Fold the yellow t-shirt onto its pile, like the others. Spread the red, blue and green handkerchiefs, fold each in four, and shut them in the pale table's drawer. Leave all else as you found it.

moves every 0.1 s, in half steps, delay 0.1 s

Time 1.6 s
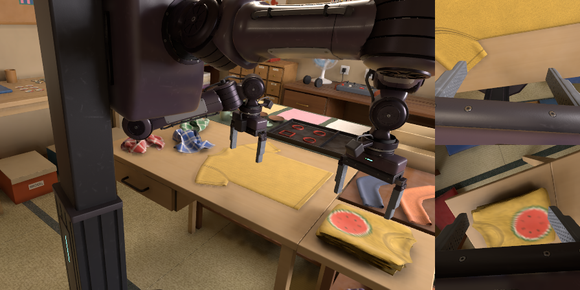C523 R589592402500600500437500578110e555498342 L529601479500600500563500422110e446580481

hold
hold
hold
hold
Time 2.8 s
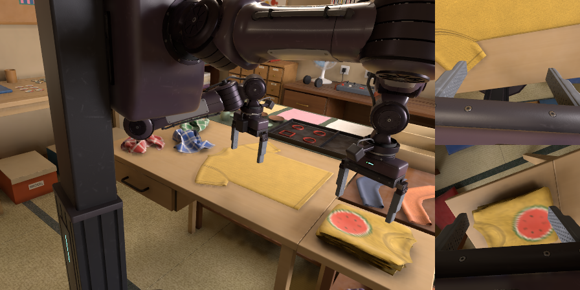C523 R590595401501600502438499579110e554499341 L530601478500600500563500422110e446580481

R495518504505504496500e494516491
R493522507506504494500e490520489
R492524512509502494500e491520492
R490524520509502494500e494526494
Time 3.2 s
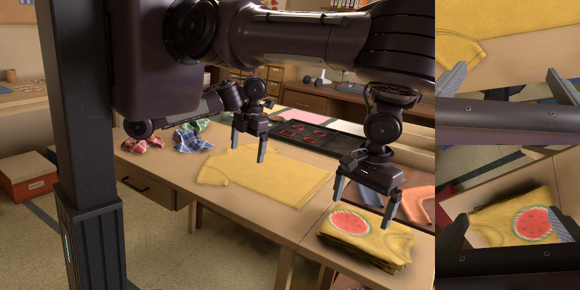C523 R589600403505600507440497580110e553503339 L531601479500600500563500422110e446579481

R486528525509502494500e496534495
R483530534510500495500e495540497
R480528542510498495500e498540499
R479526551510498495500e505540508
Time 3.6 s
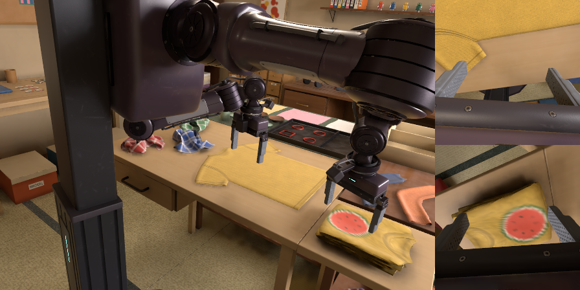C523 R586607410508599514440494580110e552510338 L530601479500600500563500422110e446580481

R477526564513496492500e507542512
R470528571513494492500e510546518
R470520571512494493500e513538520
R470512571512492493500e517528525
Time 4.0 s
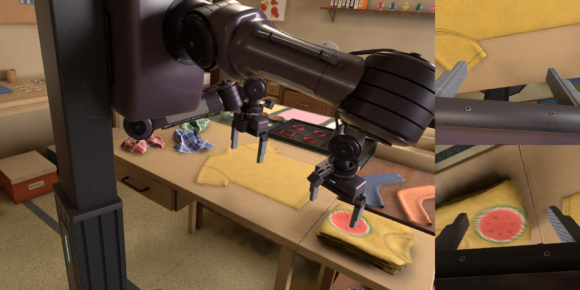C523 R581612425513596523437490577110e554519342 L530601479500600500563500422110e446580481

R470508571510492492500e520524528
R470506569508490491500e521522530
R469504566508490491500e521518533
R471500562507490490500e524512532
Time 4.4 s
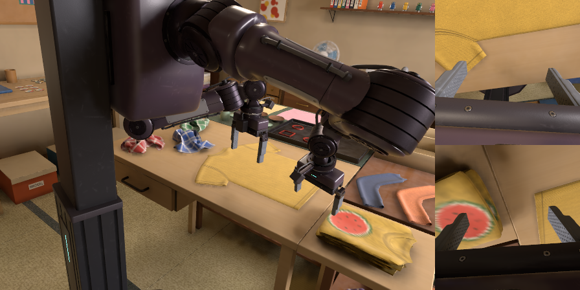C523 R575614440517594530431489572110e559524348 L531601479500600500563500422110e446580481

R474496555505488489500e523508534
R476494549505488489500e520504532
R480494542504490491500e520500532
R483494534502492489500e520496528
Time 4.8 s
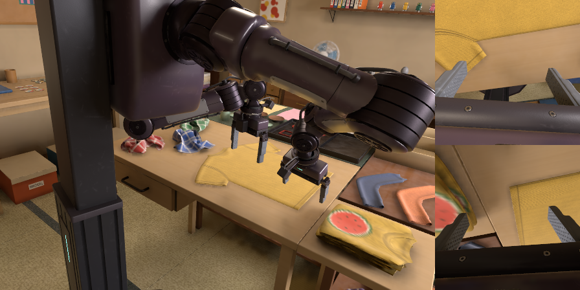C523 R571614451522591535424493565110e563525356 L530601479500600500563500422110e446580481

R484494528502492489500e518494528
R487494523501494491500e515494524
R491494518500494493500e513494520
R494494513500496493500e509496515
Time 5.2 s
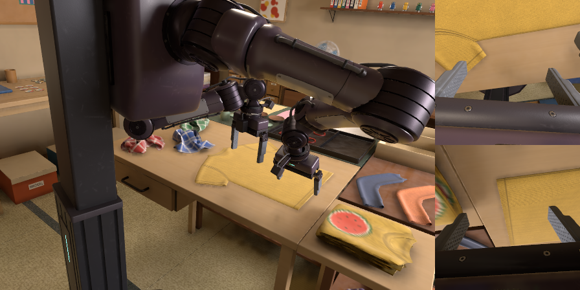C523 R568613457526589537421498561110e567523361 L531601479500600500563500422110e446580481

R495496508501496496500e507494512
R495496504
R496498502501500498500
hold
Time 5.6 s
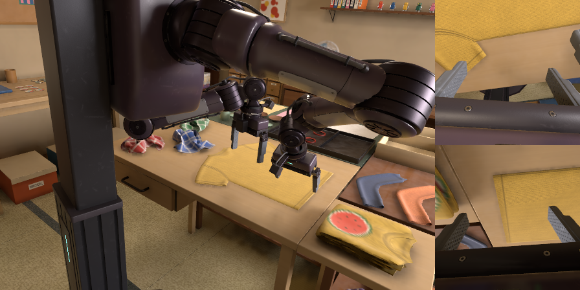C523 R568612458528588538420500560110e568522362 L530601479500600500563500422110e446580481

R497498501
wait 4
R496498499
hold
hold
R497498501
hold
R497498501500500500460 L494500501501500498460
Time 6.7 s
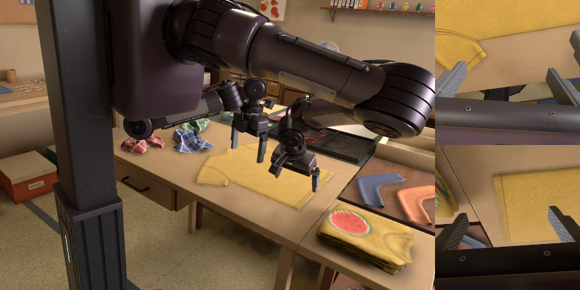C523 R568612458528588538420500560110e567522362 L530601479500600500563500422110e446580481

R498504503500500500460 L482512505506496494460
R497510505501500498460 L466524511511492490460
R497516505 L454532515513490487460
R498520506 L447536516515490484460
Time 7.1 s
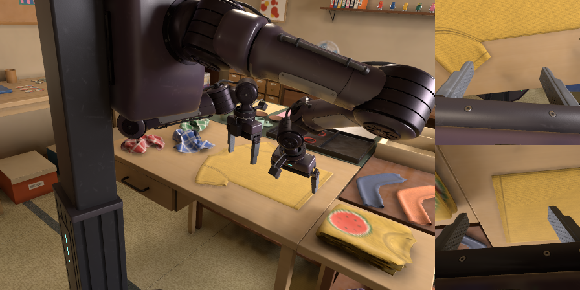C523 R568614459528588538420500560095e568524363 L524606481506600507567502426078e436581487

R497522508501498498460 L443540518518490480465
R499522509501498498462 L440542518519488481500
R500522507501500498500 L440542518519488481500
R500522507 L441540517519488481500
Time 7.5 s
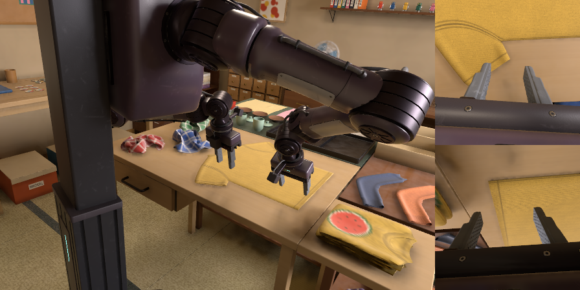C523 R568620461529588539419500559070e568526365 L512615484519595523573502432043e420575509

R498522506501500498500 L444538516516488482500
R498520506 L449536517515488484500
R498516506501500498500 L454532513513490487500
R499512504 L459526512510492488500
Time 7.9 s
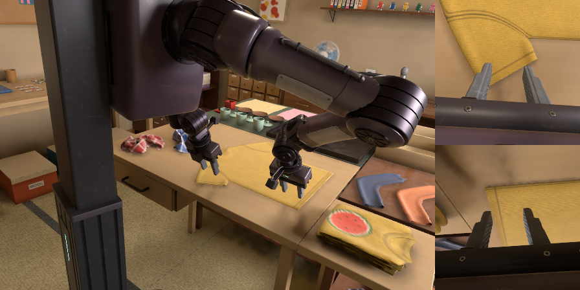C523 R568624462529587539419500559042e568529367 L501624488528589537579501439043e425560534

R499508502 L472516506507496493500
hold
hold
hold
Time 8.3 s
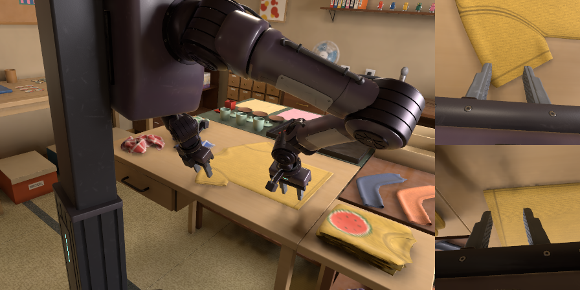C523 R568626462530587540419501559042e568530368 L497626489530586540580500440043e430555538

hold
hold
R497504501 L499504502500490500500
R497508501 L501510503500482500500
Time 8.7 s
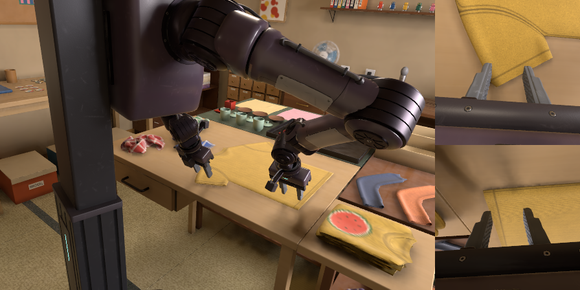C523 R568626463530587540419500559042e568530368 L498626489528587541582500443043e430556537

R497512501503500499500e503500507 L502512501500478500500
R498514499 L502512504500474500500
R498516499 L502514504500474500500
R496516499 L502514504500474500500
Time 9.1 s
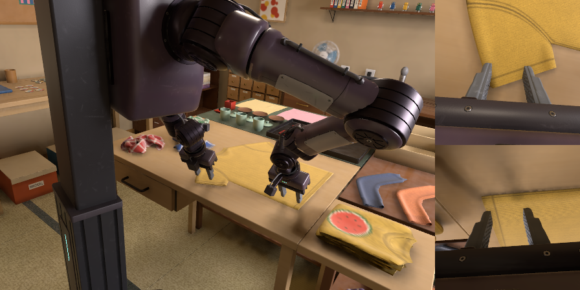C523 R568630463530586541419500559042e568531369 L498629490520587546591500459043e430561532

R497512501 L501512503501478498500
R497510501 L501510503501482498500
L499504502498490499500
R497500501
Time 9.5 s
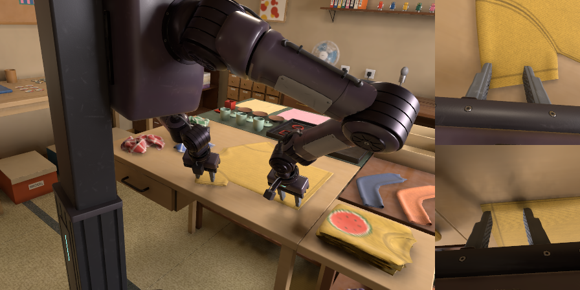C523 R567632463530586541419500559042e568532370 L499631491514587548596500472043e431564529

L498500499500500500500
L498500499
hold
R498502499 L497500501
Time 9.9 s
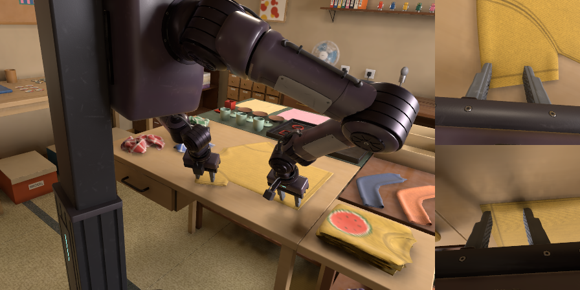C523 R568632463530586541419500559042e568532370 L499631491514587548596500472043e431564529

R498504499500500500493 L497502501500500500495
R497506501
R497506501 L498502499
R498508499
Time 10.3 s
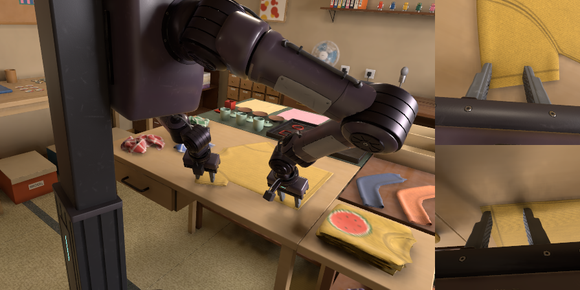C523 R568633463530586541419500559041e568532370 L499632491514587548596500472043e431565529

L498502499500500500492
hold
R498508496499500502495 L499502502500500500496
hold
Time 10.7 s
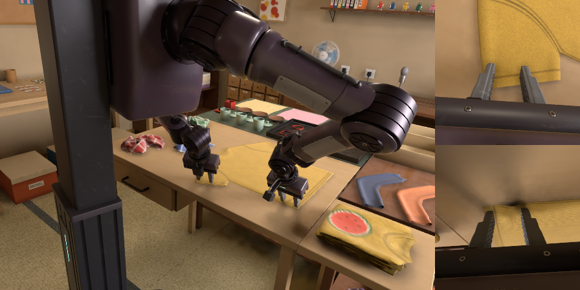C523 R568633463530586541419500559032e568532370 L499632491514587548596500472031e431565528

R498506496
L498502499
R497506498500500500494 L498502499501500498495
hold
R497506498499500502500
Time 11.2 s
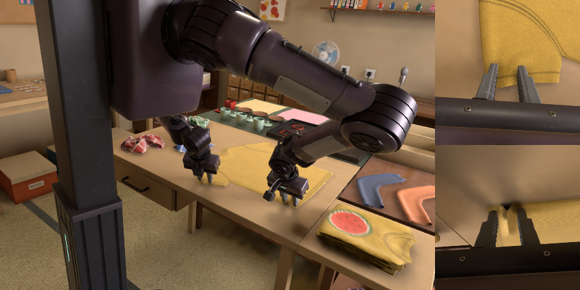C523 R568633463530586541420500559026e568532370 L499633491514587548596500472026e432564529

L497502501
R498508496499500502494 L497504501500500500494
hold
R498506496499500502494 L500504500499500502494
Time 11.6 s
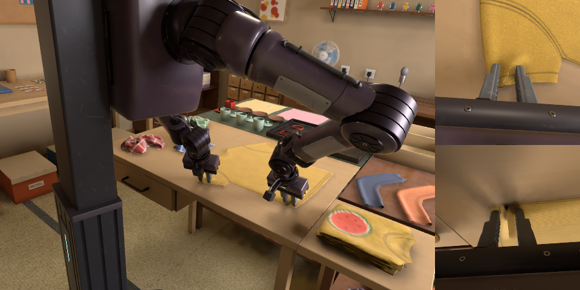C523 R568633463530586541420500559020e568532370 L499633491514586548596500472020e432564529

hold
R497506498499500502494 L497502501500500500495
hold
R495506497500500500497 L497504501500500500497
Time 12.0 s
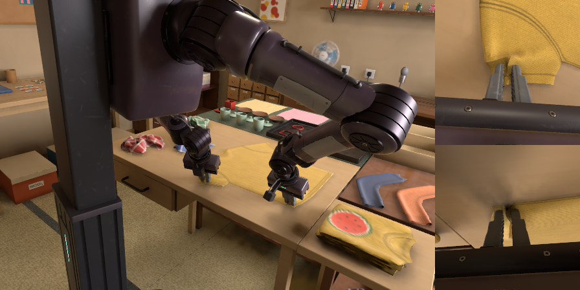C523 R568633463530586541420499560010e568532370 L499633490514587548596500472010e432565529

hold
hold
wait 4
R497508498 L497506501
hold
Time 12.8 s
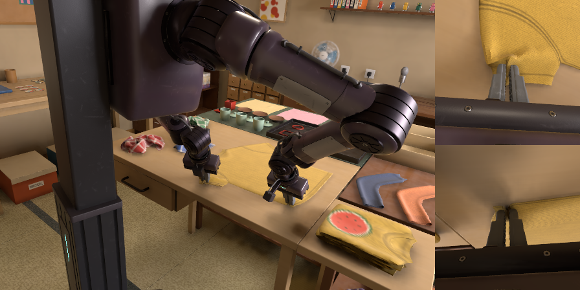C523 R568633463530586542420499560005e568532370 L499633490514587548596500472005e432565529

L497504501
R497506498
hold
hold
hold
hold
R497508498
hold
hold
hold
hold
R497506498
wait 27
R497508498
hold
R497506498
hold
hold
hold
hold
hold
hold
Le489504495
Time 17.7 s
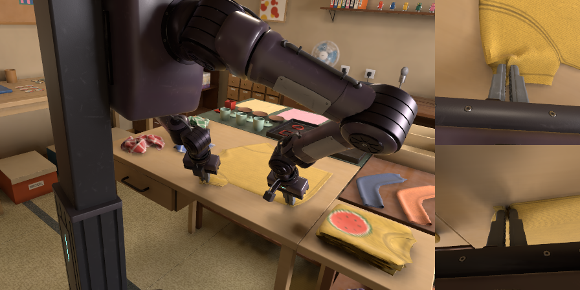C523 R568633463530586541420499560005e567533370 L499633490514587548596500472005e432565529

hold
Le485508490
R497506498497498501500 L499500502
R499498502492498505500 L503482509493506503500
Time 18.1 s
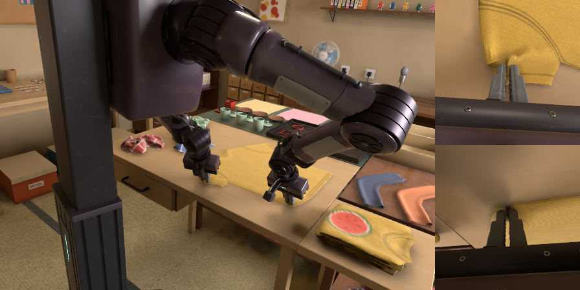C523 R568633463530586541420500559005e568533370 L499633490514587548596500472005e429566527

R502488504487500508500 L511460517488512504500e443508485
R503480509487500508500 L512450522486514503500e438512471
R503476509488500507500 L515450524488514504500e444518458
R506478509488500507500 L518452528490514505495e454524446
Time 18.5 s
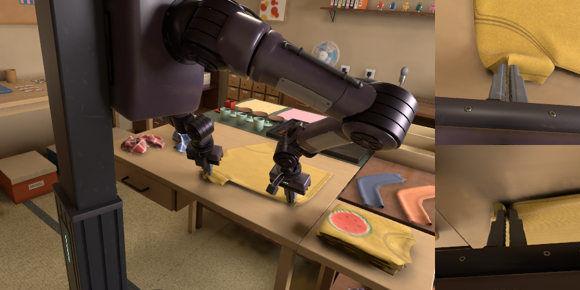C523 R569630465525590534419500559005e569531374 L502624494515591539593500464004e417569521

R507480512490500508500 L522456529491514503500e465528432
R508482513490500508500 L526460534491512503500e481532423
R510482514487500508500 L525464538490512505500e499532418
R510486514487500508500 L527468539490514505500e517532418
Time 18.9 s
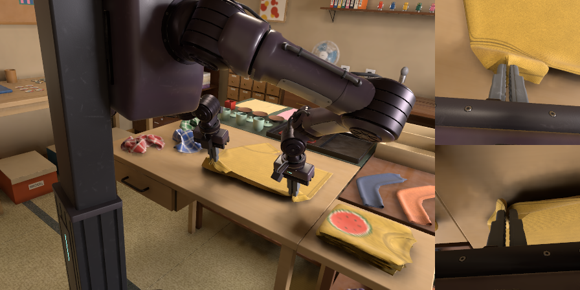C523 R571626467520594527419500559005e571530381 L507615501515594529589500455004e412575504

R509486515488500507500 L529474540490514505500e536528426
R507490514488500507500 L528480542490512508500e551522436
R509490515490500508500 L528486542490512508500e561516447
R510494514490500508500 L529494540491514506500e564510460
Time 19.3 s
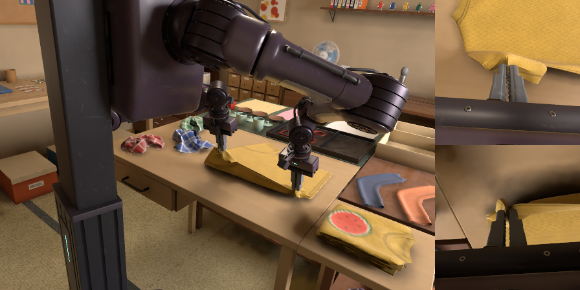C523 R573623470514597519419500559005e572530389 L513610510512597519584500446003e422581488

R510496514488500507500 L529500540491514506500
R509498515488500507500 L529506540491512506500
R509500515488500507500 L527510539490512508500
R507502514488500507500 L526516536490514508500
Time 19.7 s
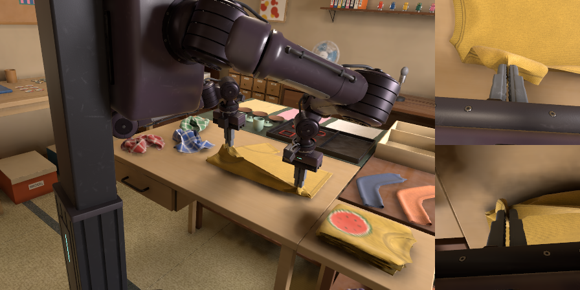C523 R576623474508599510419500559005e572530398 L520611519508599510578500438003e436581484

R506504513490500508500 L525522535492514509500
R507508512490500508500 L523528534492512509500
R507510512488500507500 L521532530492512509500
R505512510488500507500 L519538526491514506500
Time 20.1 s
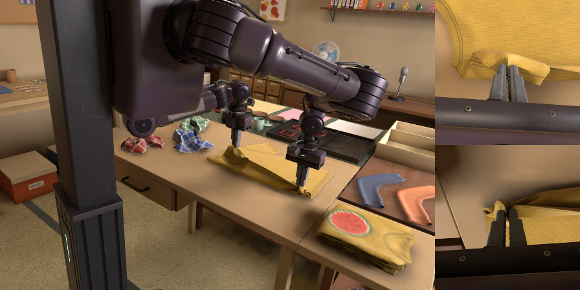C523 R578625477502600502419500559005e571530408 L526617527502600502571500430003e447579486

R505512510490500508500 L517540525491514506500
R505514508488500507500 L515542521492514509500
R504514505488500507500 L512540518493512510500
L505524510
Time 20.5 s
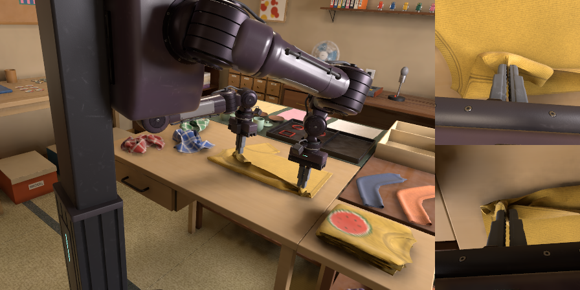C523 R579628479496600493419500559005e568531418 L530626532494600495563500423003e455576492

L501506503500502500500
hold
R497498498
hold
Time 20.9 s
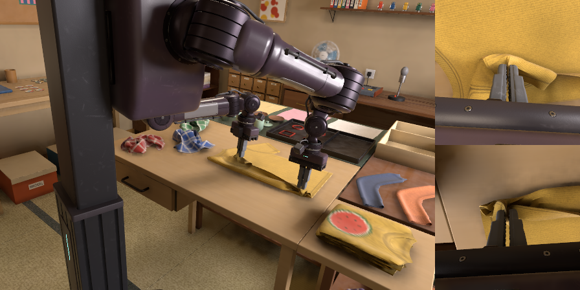C523 R579629479495600492419500559005e567531419 L531628533493600494562500422003e456576492

L497500501
R498500499
hold
hold
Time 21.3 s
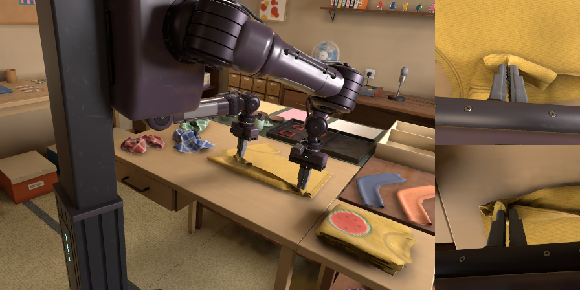C523 R580629479495600492419500559005e567531419 L531628533493600494562500422003e456576492

hold
Le514494504
hold
R498500499 Le518492505
hold
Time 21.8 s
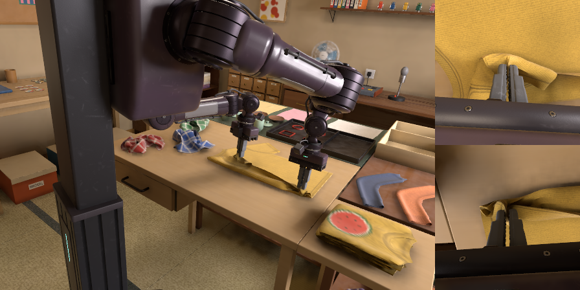C523 R580629479495600492419500559005e567531419 L531628533493600494562500422003e458576492

L500498500e518492509
R498498499499500502500 L500498500496500502500e524488511
R498496499495500504500 L499498502493500507500e530484512
R498496499492500505500 L499496502490500512500
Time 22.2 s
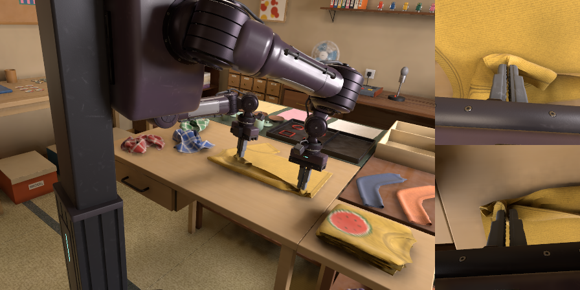C523 R580629479493599491419500559005e567531421 L531628533492599493562499422003e462574493

R497496498491500506500 L499494502486500517500
R498496496490500508500e480490549 L499492502485500519500
R498496496489502510500 L499492502484500521500
R497494498487502508500 L499492502484500521500e547456545
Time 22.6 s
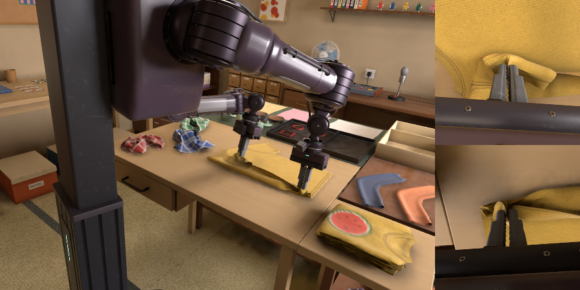C523 R580629479488598484419500559005e563530430 L531627534479596482562499422003e470568498

R495494497487500508500 L499490502485500519500e547450549
R493498493488500507500e444500571 L500490500486500517500e541448551
R490500489491500506500e439504568 L500492500487500516500e530450548
R499488497495500504500e439510558 L497492501491500513500e523458539
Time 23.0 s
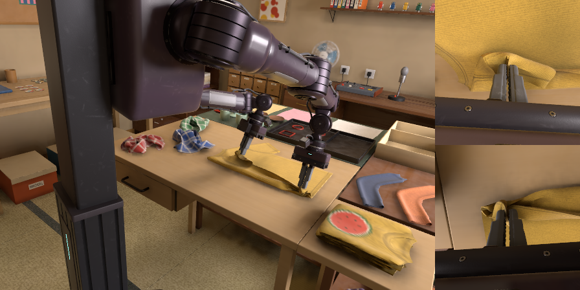C523 R579629479481595475420500560005e552530443 L532626535465589471563500422003e479558507

R501484503e459508533 L496494499e514474526
R497490498 Le506488513
hold
hold
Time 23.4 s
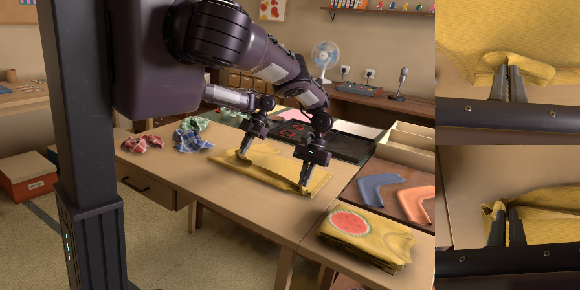C523 R580627480480594474420500560005e547531448 L532626535461587469563500422003e480556509

hold
hold
L495496497
L493494496
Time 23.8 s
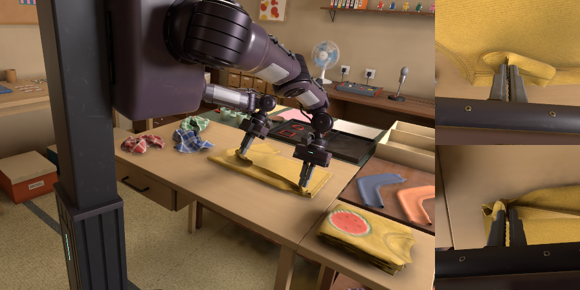C523 R580627480480594474420500560005e547531448 L532626535461587469563500422003e480556509

L494494494
hold
hold
hold
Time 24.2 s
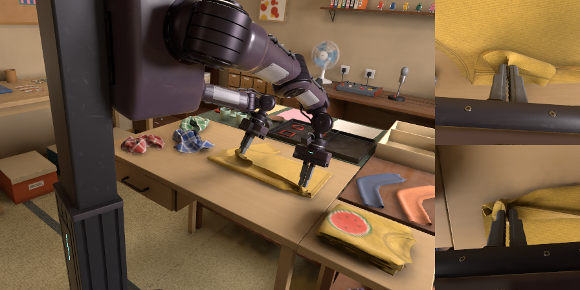C523 R580627480480594474420500560005e547531448 L532625534461587469563500422003e480557508

R494496494501500498537 L497496498500500500539
hold
hold
hold
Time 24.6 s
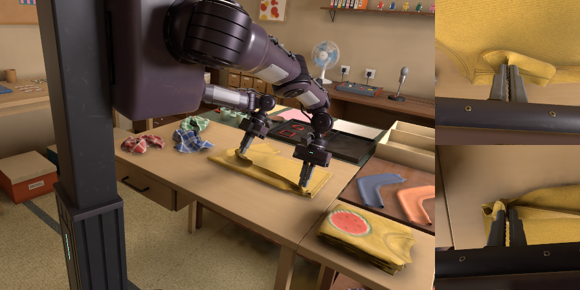C523 R580627480481595474420500560007e547531448 L532625535461587469563500422003e480557508

R493496493
hold
R494496491500500500500
hold
